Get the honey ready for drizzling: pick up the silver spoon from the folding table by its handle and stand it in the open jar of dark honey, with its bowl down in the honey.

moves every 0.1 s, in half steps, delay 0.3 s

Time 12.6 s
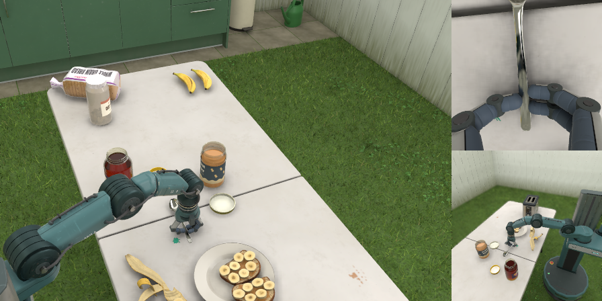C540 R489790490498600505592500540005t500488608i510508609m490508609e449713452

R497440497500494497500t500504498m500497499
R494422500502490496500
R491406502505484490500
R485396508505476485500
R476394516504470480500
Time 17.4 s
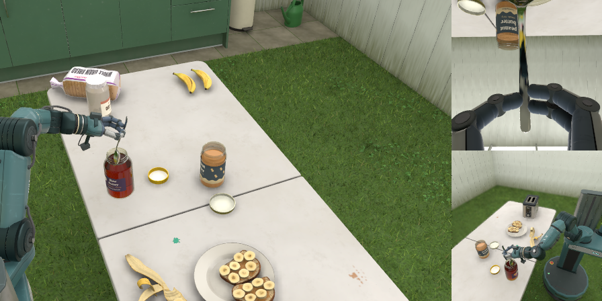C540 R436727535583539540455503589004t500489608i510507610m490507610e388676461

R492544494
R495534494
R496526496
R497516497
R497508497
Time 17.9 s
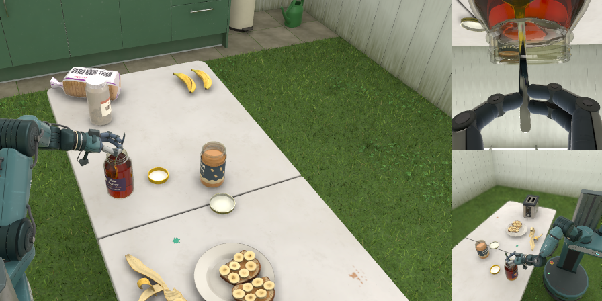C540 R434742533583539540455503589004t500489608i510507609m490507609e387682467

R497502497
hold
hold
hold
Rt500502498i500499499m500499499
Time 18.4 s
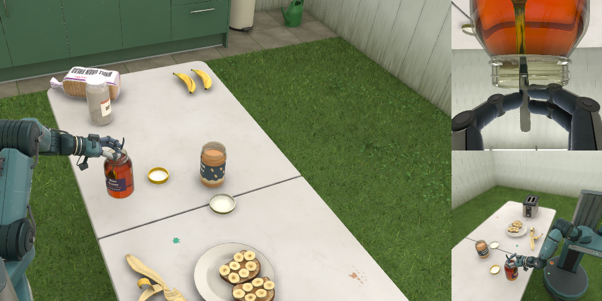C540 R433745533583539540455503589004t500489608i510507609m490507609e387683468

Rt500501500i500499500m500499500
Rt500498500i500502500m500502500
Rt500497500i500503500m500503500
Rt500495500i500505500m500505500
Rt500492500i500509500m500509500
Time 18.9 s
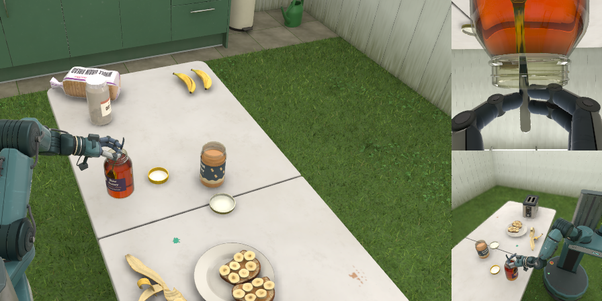C540 R433745533583539540455503589004t500489609i510507609m490507609e387683468

Rt500486500i500516500m500516500
Rt500482503i500522504m500522504
Rt500482507i500521508m500522508
Rt500488506m500515507
hold
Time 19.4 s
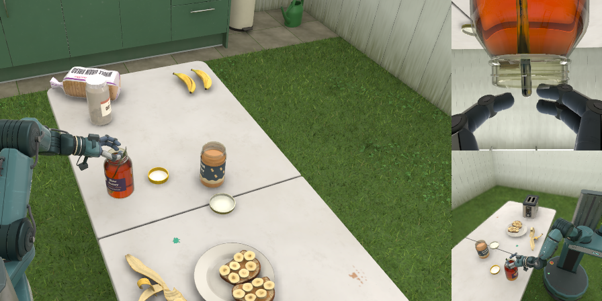C540 R433745533583539540455503589034t500474609i510523610m490523610e387683468

Ri500504501
hold
Ri500501500
hold
Rt500499501
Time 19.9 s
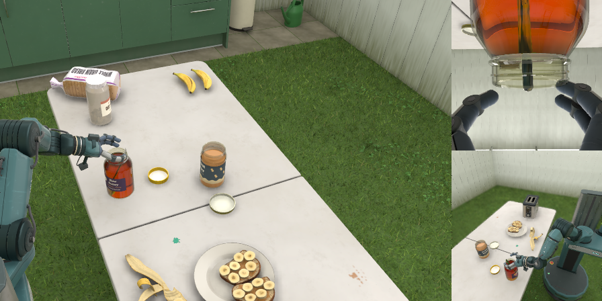C540 R433745533583539540455503589060t500462615i510537617m490537617e387683468

R500494497
R500486497
R496476496
R488464492
R474454486498500504500
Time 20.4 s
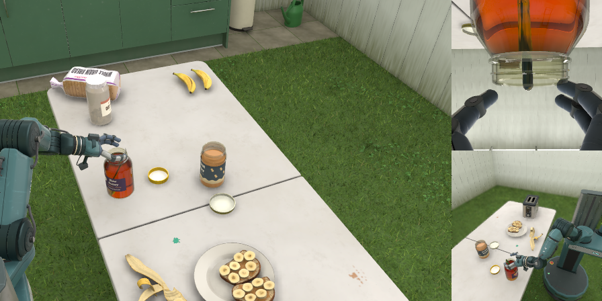C540 R433743533583539540455503589062t500461617i510538617m490537617e387683467

R459448478495500510500
R449448473494500514500
R444450473493500517500
R448456474492500515500
R455462476494502514500
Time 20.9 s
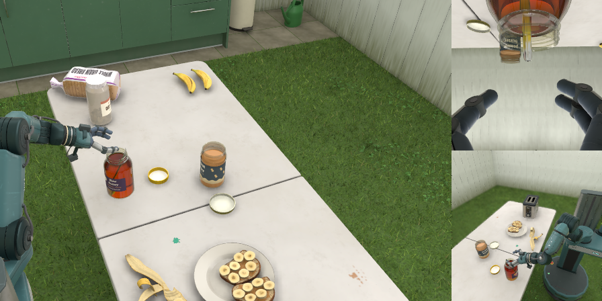C540 R425732529580546539455503589062t500461617i510538617m490537617e383674459

R467470481495502512500
R478478487497500508500
R488486492
R496492496
hold
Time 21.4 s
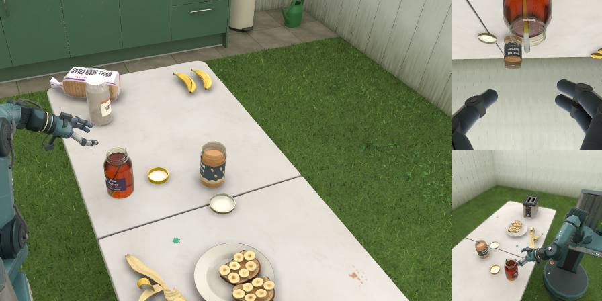C540 R414723524574557536455502589062t500461617i510538617m490537617e379669450

hold
hold
hold
hold
hold
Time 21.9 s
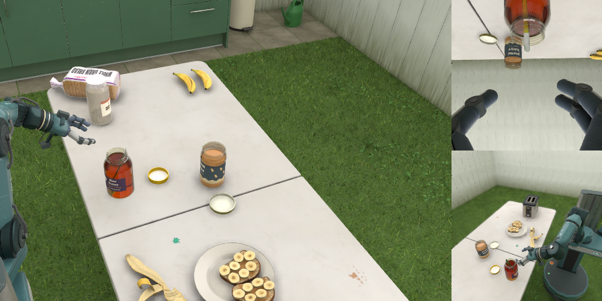C540 R413722523574557536455502589062t500461617i510538617m490537617e379669450

hold
hold
hold
hold
hold
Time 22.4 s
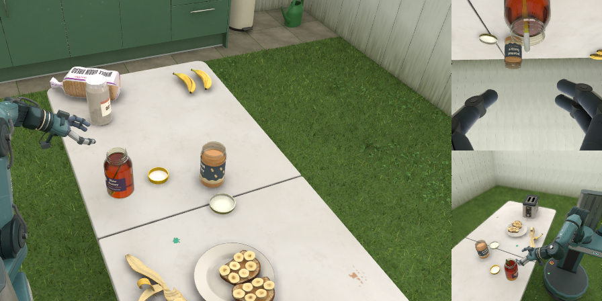C540 R413722523574557536455502589062t500461617i510538617m490537617e379669450

hold
hold
hold
hold
hold
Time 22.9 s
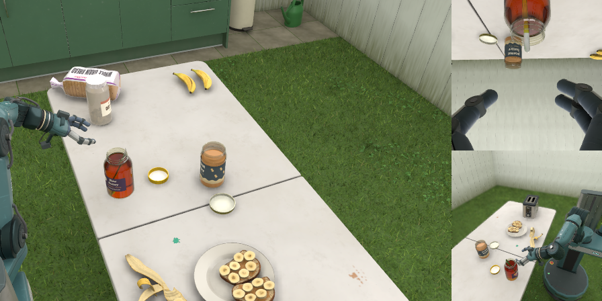C540 R413722523574557536455502589062t500461617i510538617m490537617e379669450

hold
hold
hold
hold
hold
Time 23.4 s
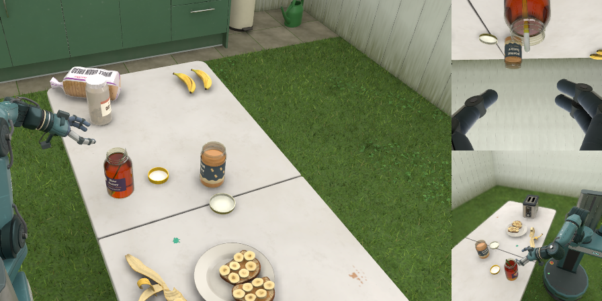C540 R413722523574557536455502589062t500461617i510538617m490537617e379669450

done
